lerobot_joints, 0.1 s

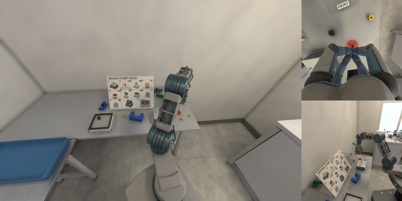R joints 16 39 28 82 0 70 115, 469 -407 977, 1 -1 -100, -99 -17 0, 8, tips 0 -14 155, 12 0 155, 0 13 155, -14 0 155. Torso joints 575. Base. Head -28 41. Camera 14 123 1555, 66 -36 -66, -48 -88 0
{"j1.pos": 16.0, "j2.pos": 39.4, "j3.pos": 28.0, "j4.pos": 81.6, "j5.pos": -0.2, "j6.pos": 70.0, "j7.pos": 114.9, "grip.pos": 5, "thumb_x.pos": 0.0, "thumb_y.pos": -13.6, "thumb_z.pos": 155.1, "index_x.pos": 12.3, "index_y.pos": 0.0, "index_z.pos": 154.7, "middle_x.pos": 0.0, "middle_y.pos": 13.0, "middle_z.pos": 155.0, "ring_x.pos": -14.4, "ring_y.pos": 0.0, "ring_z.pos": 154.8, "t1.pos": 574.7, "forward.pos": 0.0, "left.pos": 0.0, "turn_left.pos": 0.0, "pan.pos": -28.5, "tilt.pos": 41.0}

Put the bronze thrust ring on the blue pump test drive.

{"j1.pos": 11.2, "j2.pos": 41.5, "j3.pos": 19.7, "j4.pos": 87.8, "j5.pos": 0.0, "j6.pos": 72.6, "j7.pos": 117.5, "grip.pos": 0, "thumb_x.pos": 0.0, "thumb_y.pos": -4.7, "thumb_z.pos": 150.9, "index_x.pos": -1.7, "index_y.pos": 0.0, "index_z.pos": 146.7, "middle_x.pos": 0.0, "middle_y.pos": -2.0, "middle_z.pos": 146.0, "ring_x.pos": -0.5, "ring_y.pos": 0.0, "ring_z.pos": 146.8, "t1.pos": 574.6, "forward.pos": 0.0, "left.pos": 0.0, "turn_left.pos": 0.0, "pan.pos": -28.5, "tilt.pos": 41.0}
